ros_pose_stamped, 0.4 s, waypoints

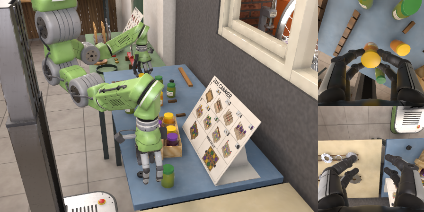R 296 -569 240, 0 0 -100, 0 100 0, 66, tips 18 -41 147, 18 41 147, -18 41 147, -18 -41 147. L 453 326 148, 0 1 -100, 57 -82 -1, 27, tips 19 21 145, 18 -22 145, -18 -21 145, -18 20 145. Base. Camera 157 -1266 841, 21 85 -48, 97 -24 -1
right_pose: {position: {x: 0.2958, y: -0.5688, z: 0.2401}, orientation: {x: 0.000, y: 1.000, z: 0.000, w: 0.001}}
right_gripper: {position: 0.0660}
right_thumb: {thumb_x: 0.0184, thumb_y: -0.0412, thumb_z: 0.1466}
right_index: {index_x: 0.0184, index_y: 0.0409, index_z: 0.1469}
right_middle: {middle_x: -0.0184, middle_y: 0.0409, middle_z: 0.1469}
right_ring: {ring_x: -0.0184, ring_y: -0.0408, ring_z: 0.1469}
left_pose: {position: {x: 0.4529, y: 0.3263, z: 0.1477}, orientation: {x: -0.954, y: -0.299, z: -0.001, w: 0.004}}
left_gripper: {position: 0.0266}
left_thumb: {thumb_x: 0.0189, thumb_y: 0.0208, thumb_z: 0.1452}
left_index: {index_x: 0.0184, index_y: -0.0219, index_z: 0.1452}
left_middle: {middle_x: -0.0184, middle_y: -0.0207, middle_z: 0.1450}
left_ring: {ring_x: -0.0184, ring_y: 0.0205, ring_z: 0.1451}
base: {forward: 0.0000, left: 0.0000, turn_left: 0.000}

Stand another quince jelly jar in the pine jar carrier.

right_pose: {position: {x: 0.2957, y: -0.5692, z: 0.2400}, orientation: {x: 0.000, y: 1.000, z: 0.000, w: 0.002}}
right_thumb: {thumb_x: 0.0184, thumb_y: -0.0408, thumb_z: 0.1471}
right_index: {index_x: 0.0184, index_y: 0.0411, index_z: 0.1470}
right_middle: {middle_x: -0.0184, middle_y: 0.0411, middle_z: 0.1470}
right_ring: {ring_x: -0.0184, ring_y: -0.0410, ring_z: 0.1470}
left_pose: {position: {x: 0.4382, y: 0.1718, z: 0.1615}, orientation: {x: -0.984, y: -0.177, z: 0.002, w: 0.001}}
left_gripper: {position: 0.0124}
left_thumb: {thumb_x: 0.0180, thumb_y: 0.0018, thumb_z: 0.1373}
left_index: {index_x: 0.0194, index_y: 0.0071, index_z: 0.1322}
left_middle: {middle_x: -0.0174, middle_y: 0.0063, middle_z: 0.1340}
left_ring: {ring_x: -0.0174, ring_y: -0.0065, ring_z: 0.1341}
